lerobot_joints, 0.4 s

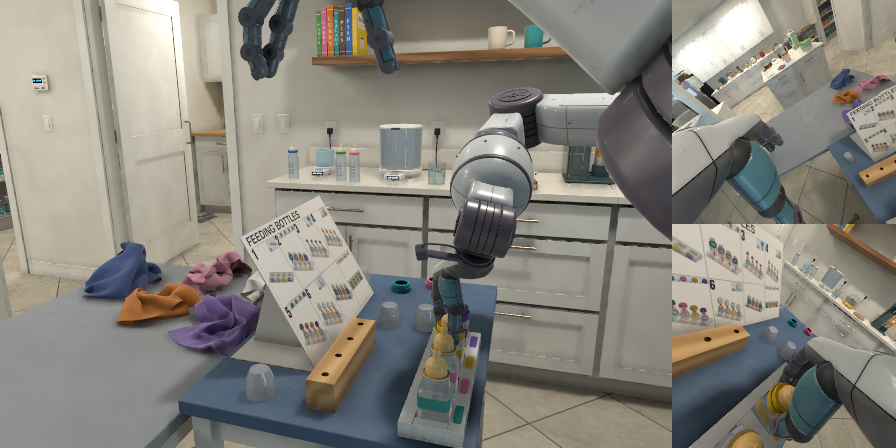R joints 116 33 -111 120 68 -107 160, 593 -133 101, 0 0 -100, 31 -95 0, 50, tips 21 22 153, 30 93 155, 5 92 154. L joints 121 46 -57 104 72 -104 49, 715 213 568, 0 0 -100, -100 0 0, 119, tips 22 14 152, 30 -130 154, 6 -130 154. Torso joints 464. Base. Camera 529 785 535, 29 -93 -25, -96 -29 -2
{"right_j1.pos": 116.4, "right_j2.pos": 33.1, "right_j3.pos": -111.1, "right_j4.pos": 119.5, "right_j5.pos": 68.4, "right_j6.pos": -106.8, "right_j7.pos": 160.0, "right_grip.pos": 42, "right_thumb_x.pos": 21.0, "right_thumb_y.pos": 21.6, "right_thumb_z.pos": 153.3, "right_index_x.pos": 30.0, "right_index_y.pos": 92.6, "right_index_z.pos": 154.6, "right_middle_x.pos": 5.2, "right_middle_y.pos": 92.3, "right_middle_z.pos": 154.4, "left_j1.pos": 121.2, "left_j2.pos": 46.3, "left_j3.pos": -56.6, "left_j4.pos": 103.8, "left_j5.pos": 71.9, "left_j6.pos": -104.3, "left_j7.pos": 49.1, "left_grip.pos": 100, "left_thumb_x.pos": 21.6, "left_thumb_y.pos": 13.5, "left_thumb_z.pos": 151.9, "left_index_x.pos": 29.9, "left_index_y.pos": -129.7, "left_index_z.pos": 153.6, "left_middle_x.pos": 5.8, "left_middle_y.pos": -130.2, "left_middle_z.pos": 154.5, "t1.pos": 463.9, "forward.pos": 0.0, "left.pos": 0.0, "turn_left.pos": 0.0}

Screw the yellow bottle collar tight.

{"right_j1.pos": 120.0, "right_j2.pos": 34.3, "right_j3.pos": -115.1, "right_j4.pos": 123.4, "right_j5.pos": 63.0, "right_j6.pos": -101.4, "right_j7.pos": 150.4, "right_grip.pos": 52, "right_thumb_x.pos": 21.1, "right_thumb_y.pos": 14.5, "right_thumb_z.pos": 153.1, "right_index_x.pos": 30.0, "right_index_y.pos": 100.2, "right_index_z.pos": 154.6, "right_middle_x.pos": 5.2, "right_middle_y.pos": 100.6, "right_middle_z.pos": 154.5, "left_j1.pos": 121.5, "left_j2.pos": 46.2, "left_j3.pos": -56.5, "left_j4.pos": 103.8, "left_j5.pos": 72.0, "left_j6.pos": -104.5, "left_j7.pos": 49.2, "left_grip.pos": 100, "left_thumb_x.pos": 21.6, "left_thumb_y.pos": 13.5, "left_thumb_z.pos": 151.9, "left_index_x.pos": 29.9, "left_index_y.pos": -129.7, "left_index_z.pos": 153.6, "left_middle_x.pos": 5.8, "left_middle_y.pos": -130.2, "left_middle_z.pos": 154.5, "t1.pos": 462.5, "forward.pos": -0.1, "left.pos": 0.1, "turn_left.pos": 0.0}
